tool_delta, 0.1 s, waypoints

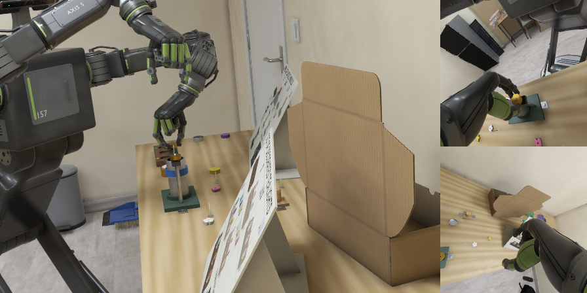R -128 174 1288, -7 99 -8, 92 3 -39, 39, tips 15 10 125, 15 83 125, 6 44 74, -10 41 66, -22 39 59. L -166 380 1535, 0 100 -3, 92 1 40, 19, tips 16 -29 124, 25 -64 126, 7 -63 125, -10 -43 56, -22 -42 51. Base. Camera 525, -3 25 97, 99 10 0

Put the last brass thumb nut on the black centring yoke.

R500500500500500500501t500499500i500500500m500500500r500500500l500500499 L501500501501502579486t500497499i500503499m500502499r500500500l501501501 B500500500
